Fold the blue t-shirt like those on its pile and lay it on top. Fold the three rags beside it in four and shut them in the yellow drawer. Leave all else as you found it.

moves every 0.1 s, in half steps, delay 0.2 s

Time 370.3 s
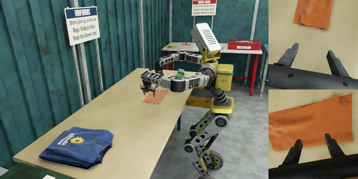C522 R542683704496600497538504593056e600626748 L520671639511588546591509460070e558621557

R497512490502502500500
hold
hold
R496534498e498508496
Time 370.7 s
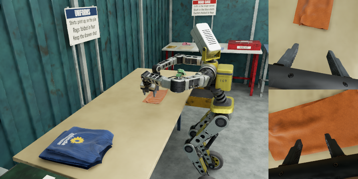C522 R540690699500600500541500591056e597628743 L520671639512588546591509460070e558621557

R494562499
R496548498500500498500
R498516498
hold
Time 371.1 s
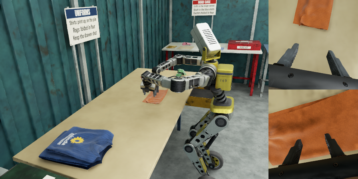C522 R539698699500600500541500591056e596632741 L520671639512588546591509460070e558621557

hold
hold
R500504502
R500508502
R500510500
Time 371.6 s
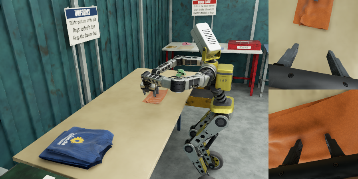C522 R539699699500600500541500591056e596632741 L520671639512588546591509460070e558621557

R500510500
R500508500
R500508500
R500510500
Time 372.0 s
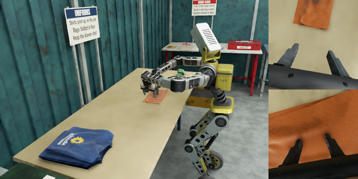C522 R539701699500600500541500591056e596633741 L520671639512588546591509460070e558621557

hold
hold
R500508500
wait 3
R500508500500500500496
hold
hold
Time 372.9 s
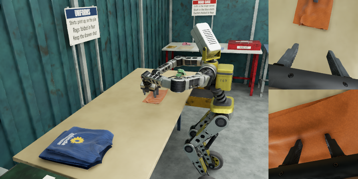C522 R539701699500600500541500591054e596633741 L520671639512588546591509460070e558621557

hold
R500508500500500500496
hold
R500508500500500500496
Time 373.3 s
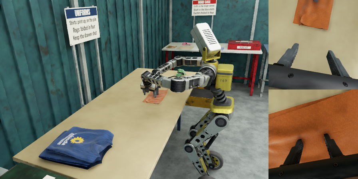C522 R539701699500600500541500591048e596633741 L520671639511588546591509460070e558621557

hold
R500508502500500500496
hold
R500508500500500498496
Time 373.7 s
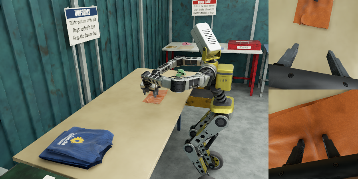C522 R539701699500600500541500591041e596633741 L520671639511588546591509460070e558621557

hold
R502508500500500500496
hold
R502508502500500500496
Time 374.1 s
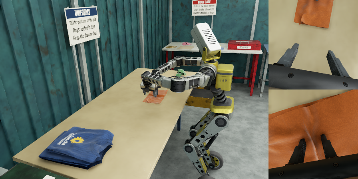C522 R539701699500600500541500591034e596633741 L520671639512588546591509460070e558621557

hold
R500508500500500498496
R500510500
R500510500500500500496
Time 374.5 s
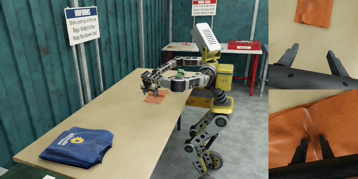C522 R539701699500600500541500591026e596633741 L520671639511588546591509460070e558621557

hold
R502508500500500500496
hold
R502510500500500500495
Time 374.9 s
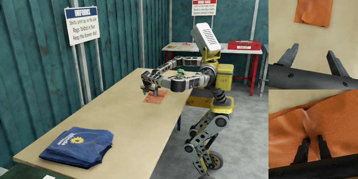C522 R539701699500600500541500591020e596633741 L520671639511588546591509460070e558621557

hold
R502508500500498498496
hold
R500510500500500498494
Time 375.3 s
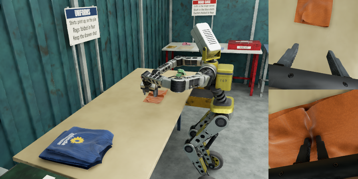C522 R539701699500600500540500592012e596633741 L520671639511588546591509460070e558621557

R502510500500500500494
hold
hold
hold
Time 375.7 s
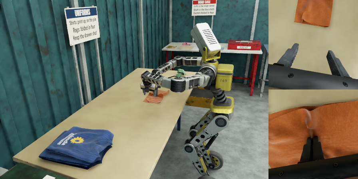C522 R539701699499600500540500592003e596633741 L520671639511588546591509460070e558621557

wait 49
R502496500
R502482500
R500472500500502500495
R502468500
R502468500
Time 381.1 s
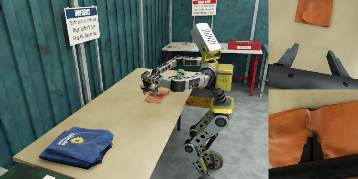C522 R539698699500600500541500591002e596632742 L520671639512588546591509460070e558621557

R502468500
R502468500500500498500
R500468500
R500468500
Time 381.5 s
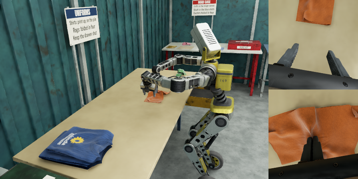C522 R539691699500600500541500591002e596628742 L520671639512588546591509460070e558621557

R502472498
R502482500
hold
hold
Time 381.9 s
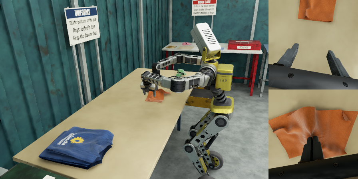C522 R540685699501600500541500591002e596626742 L520671639512588546591509460070e558621557

hold
R502486500500500502500
R502470500500500504500
R504462502500500504500e507474507
R504464502502500504500e507472505
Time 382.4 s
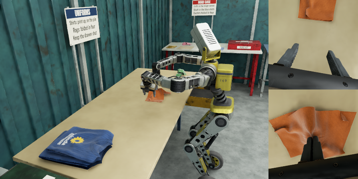C522 R540683699499600500541500591002e597624743 L520671639512588546591509460070e558621557

R504464502502500504500
R504462500502500504500
R504464502502500504500
R504464502503498506500
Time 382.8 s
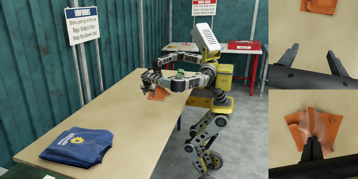C522 R540675699496600502541500591002e598619744 L520671639512588546591509460070e558621557

R506464501501498506500
R510464503503500506500
R511466505503500506500
R511466505503500506500
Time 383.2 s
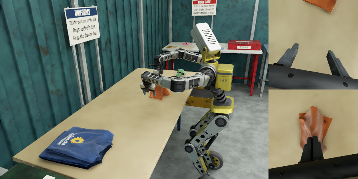C522 R542667699492600503540501592002e600615746 L520671639512588546591509460070e558621557

R509466505502500504500
R508468503502500504500
R506480501
hold
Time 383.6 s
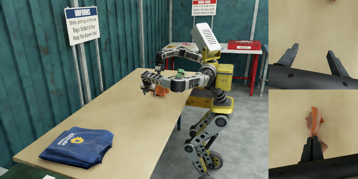C522 R544659700488599505540500592002e602611748 L520671639512588546591509460070e558621557

hold
hold
hold
hold
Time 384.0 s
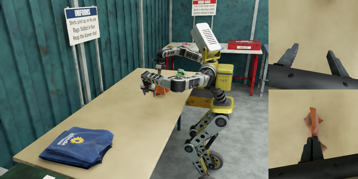C522 R544658700488599505540500591002e603611748 L520671639512588546591509460070e558621557

hold
hold
hold
hold
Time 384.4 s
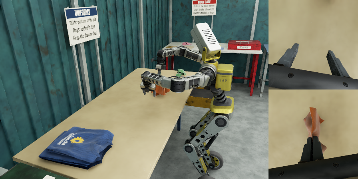C522 R544658700488599505540500591002e603611748 L520671639512588546591509460070e558621557

hold
hold
R503512510494500501500 L503500506
R508526517488500499500e517516528 L505500512498500500500
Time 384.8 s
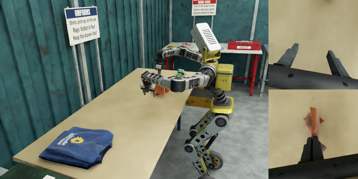C522 R544658700488599505540500591002e603611748 L520671639512588546591509460070e558621557

R510532523484498498500 L506500516496500500500
R510530521485498495500 L506500516
R508530519485498495500 L505502514498500500500
R508528521486498497500 L508502515496500500500
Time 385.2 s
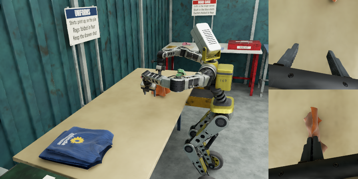C522 R546663704489599496540508591002e607615754 L521671641511589544591508460070e557620558

R513526527486500499500 L510500523496500502500
R515522533486500501500 L515498533494500503500e488486519
R516520535486500503500 L516500537494500503500e486482523
R514520535486500503500 L516500539494500503500
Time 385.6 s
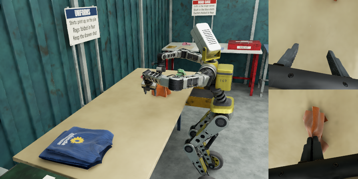C522 R548669709490599486540517590002e612621761 L523671645510590542591508460070e555619562

R513522533486500503500 L516500537494500503500
R515520533486500503500 L516500537492498503500
R516520535486500503500 L516500537492498503500
R516520535486500503500 L516500537494500505503
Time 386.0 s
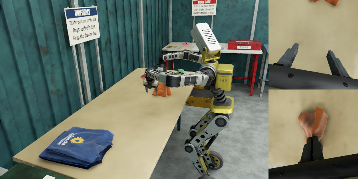C522 R552673717488596476539527588002e621627768 L526671654509592538591508459070e551616568

R513522533484500506500 L516498535494500503500
R513524531484500506500 L513498531494500503500
R513526531484500506500 L513500529494500503500
R513526529485500508500 L513500529492500503503e491482533
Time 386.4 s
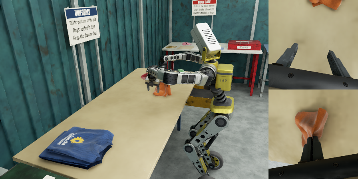C522 R555678724484593466538538585002e630632773 L530671661506594533591508459073e548613575

R511526529485500508500 L513500529492500503500e492480537
R513526529485500508500 L513500531492498501500e492484537
R513526529485500508500 L511500529494498501500e492488537
R513524531484500506500 L513500529494500503504
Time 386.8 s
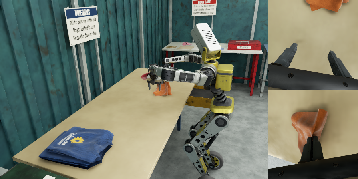C522 R558684730480587455535549580002e639637776 L533671668504596528591508459076e546610583

R513524531484500506500 L513500529492500503500
R513526529485500508500 L513500531492500503503
R513524529486500505500 L513500533494500501500
R513520529488500505500 L516500535494500501504
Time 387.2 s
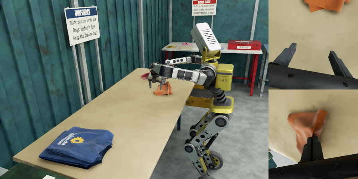C522 R560689737476580446533559573002e646641777 L536671674503597522591507459083e545608592

R513520527490500505500 L516500535494500501500
R511522529490500505500 L516500535494500503503
R511522527490500503500 L516500535494498503500e503488546
R513520525490500503500 L513500533494498501500e504488544
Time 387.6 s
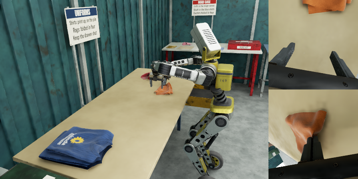C522 R563694743472575439530567568002e650644778 L539671681502598518591506459090e544606602

R508512515 L508500521
hold
hold
R500500500
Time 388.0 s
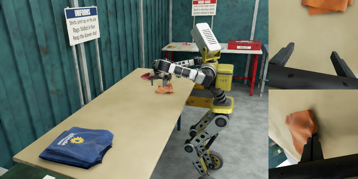C522 R565697747471571435529571564002e652645777 L541671687501599515591505460090e545605608

R500500502500500500512 L502500502
L505498510502502500500
R500498500500500500512 L508498517504502500500
R502496502 L508500521504500500500
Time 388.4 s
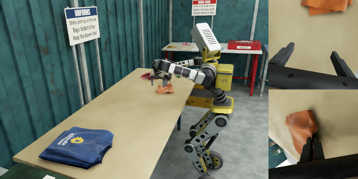C522 R565697747471571436529571565014e652645777 L541671687501599515591505460090e545605608

R503492508e500492502 L510500521504500498500
R508482517e506488503 L510500519504500498500
R511472525500500500504e511484505 L510500519504500498500
R513468529 L510500521504500500500
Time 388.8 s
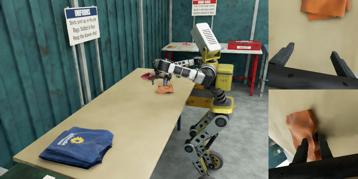C522 R565696748471571436529571565026e653644778 L543671692503598518591505459090e545606611

R513468527502500500508 L508500521506500499500
R511468513510500497500 L506500520
R508468495520500494508 L506500516504500498500
R507468485525500491500 L505500512
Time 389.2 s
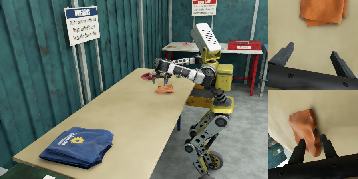C522 R568689754471572437529570566038e655640779 L545671696503598521591506459090e545606613

R507468485527500491508 L505500512502500498500
R507468487527500491500 L505500512502500500500
R507468487527500491508 L505500512504500500500
R507466485527500491500 L507500513
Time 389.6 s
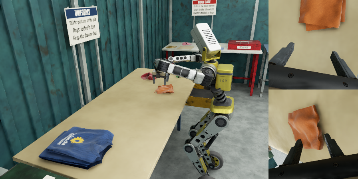C522 R570682752476584451533554577054e655635779 L547671699505597523591505460090e545607615

R507466485525500491508 L507500513502502498500
R507466487525500491500 L505500514502502498500e503496510
R507470487525500491500 L503500512504500500500
R505480491516502494500
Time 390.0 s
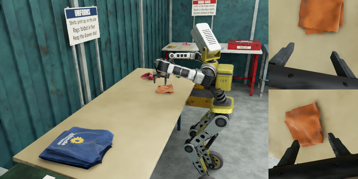C522 R571675749481593469536536586070e651631779 L548671702506597524591505459090e545607617

L502500502
hold
hold
R493502495502486500497 L495500490500506500497
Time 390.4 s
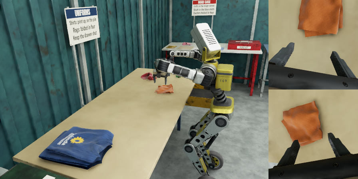C522 R572671747484596478538526589070e649629779 L549671703506596526591506459090e545607617

R489504491504474502500 L488500483500510502495
R485504487504470504500e478496496 L486500479500512502500
R487504489504470504500e480496498 L488500481500514502500
R487504489504468504500e478500496 L488500481500514502500
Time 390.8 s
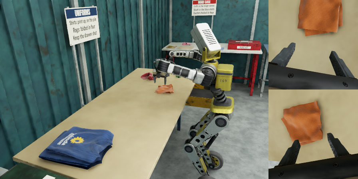C522 R570672746486597478526525593067e646629778 L547671700506596526589507455085e545608614

R485506489504468504496e480502496 L486502479500512502495
R485504489504470504500 L486500481500512502500
R487504487506470503500 L488500481500514502500
R487504489506470503500 L488500481500514502500
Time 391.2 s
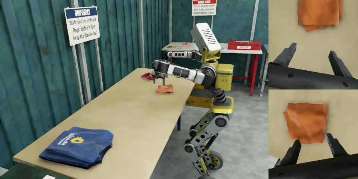C522 R567673744489597478503522597063e641629777 L544671696507596525584508446080e544609610

R487504489504470504497 L486500479500512502495
R487504489504470504500 L486500479500512502500
R485504489504470504500 L488500481500512502500
R485504489504470504500 L488500481500514502500
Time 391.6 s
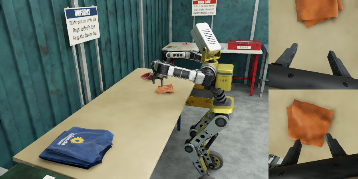C522 R565673741491598480480518596060e636630776 L541671692508596525578509438075e543610606

R487504489504470504496 L488500481500514502495
R487504489504470504500 L486500479500512502500
R487504489504472504500 L486500481500512502500
R485504487504470504500 L486500481500512502500
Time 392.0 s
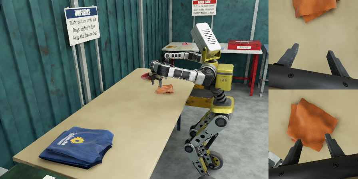C522 R561674739493598481459514590056e632630774 L539671688509597524571511431070e543612603

R485504489505470506497e481494492 L488500481500512502495
R485504489505470506500 L488500479502514502500
R487502489504470504500 L488500479502514502500
R487504489506470503500 L488500481500512502500
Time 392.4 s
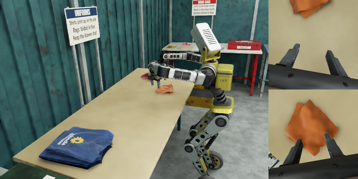C522 R558675736494598483439509579053e628630772 L536671684510597524564512425065e543613599

R485504491506470503497 L486500481500512502495e503496488
R485504489504470504500 L486500481500512502500
R485504489504470504500 L486500481500514504500
R487508487504472502500 L490502485500514504500
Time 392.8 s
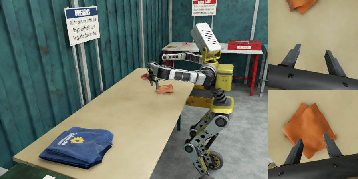C522 R555676734495599486423505563050e623630770 L533671679511597524556514419060e543613596

R489514487504472498497 L493504489500514504497
R489516487504470498500 L493504491502516504500
R487516487504470498500 L493504491502516504500
R487516487504472498500 L495506488502516504500
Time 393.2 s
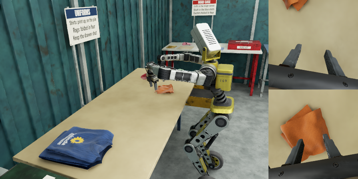C522 R552678732498599488411503545047e619631767 L531672676511597523547516413057e543614594

R487516487504472498500 L493506491500516504497
R487516489504472498500e480496484 L493504491500516504500
R487516489504470498497 L493504491502514504500
R487514487504470498500 L493504491502514504500
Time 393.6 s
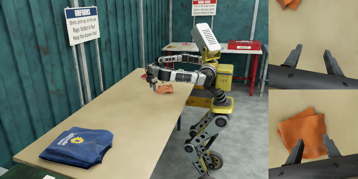C522 R549682729502600491403504524047e614631763 L529673674511597523536518408054e543616592

R489516487504472498500 L493504491502516504497
R489516489504472498500 L493504491500516504500
R487516487504470498497 L495506490500516504500
R487514487504470498500 L493506491502516504500
